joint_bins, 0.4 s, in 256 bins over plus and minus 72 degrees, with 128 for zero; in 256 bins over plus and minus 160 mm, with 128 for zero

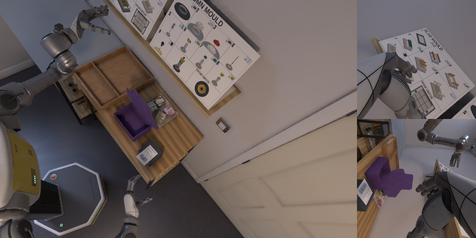R joints 15 79 -44 123 -11 14 11, 533 -218 318, 79 37 -48, -28 93 25, 104, tips 9 -10 133, 25 112 135, 7 113 135, -11 113 131. L joints 34 47 10 140 0 -97 123, 559 453 700, 99 -15 4, -15 -99 -2, 104, tips 9 10 133, 25 -112 135, 7 -113 135, -11 -113 131. Torso joints 917. Base. Camera 463 -309 1400, 30 32 -90, 92 -34 19

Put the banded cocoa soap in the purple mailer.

128 137 109 131 155 114 167 255 128 128 128 128 128 128 128 128 128 128 128 128 128 128 128 128 128 128 128 255 128 128 128 128 128 128 128 128 128 128 128 128 128 128 128 128
